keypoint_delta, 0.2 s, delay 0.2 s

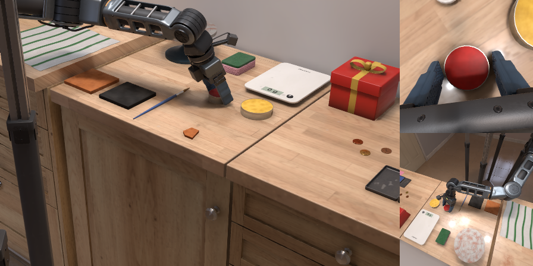R 65 719 1474, 37 90 21, 48 1 -88, 71. Camera 740, 1 50 87, 100 -2 0

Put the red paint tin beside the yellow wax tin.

R480455489495501508504501492
